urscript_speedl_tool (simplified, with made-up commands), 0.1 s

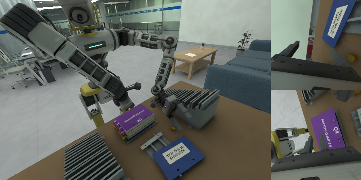R -73 397 486, 18 85 49, 48 35 -80, 22. L 172 441 379, 42 31 -85, -13 95 28, 108. Base. Camera 544, -6 54 84, 99 11 0

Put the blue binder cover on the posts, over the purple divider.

right: speedl(in_tool([0.004, -0.001, 0.003, 0.03, -0.05, 0.04]), a=5)
right: rq_move(204)
left: speedl(in_tool([-0.002, 0.007, 0.010, 0.00, 0.00, 0.00]), a=5)
left: rq_move(4)
set_base([0.000, 0.000, 0.00])
